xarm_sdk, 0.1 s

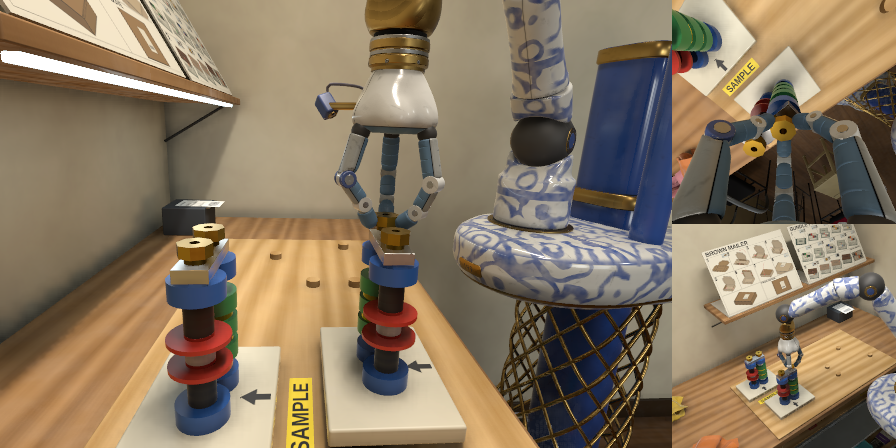R 508 221 204, 0 0 -100, -100 -6 0, 23, tips 0 -20 145, 17 10 145, -16 10 145. Base. Camera 713 600 300, -35 -91 -25, -94 35 4
arm.set_servo_cartesian([507.9, 221.0, 204.1, -179.8, -0.2, -86.4])
arm.set_gripper_position(140)
arm.move_thumb(0.0, -20.3, 145.3)
arm.move_index(17.2, 9.6, 145.0)
arm.move_middle(-16.3, 9.6, 145.3)
base.move(0.0, 0.0, 0.0)

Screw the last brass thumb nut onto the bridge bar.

arm.set_servo_cartesian([507.6, 222.0, 202.9, -179.8, -0.2, -113.2])
arm.set_gripper_position(50)
arm.move_thumb(0.0, -11.8, 142.3)
arm.move_index(6.5, 3.8, 140.0)
arm.move_middle(-6.2, 1.8, 140.2)
base.move(0.0, -0.1, 0.0)
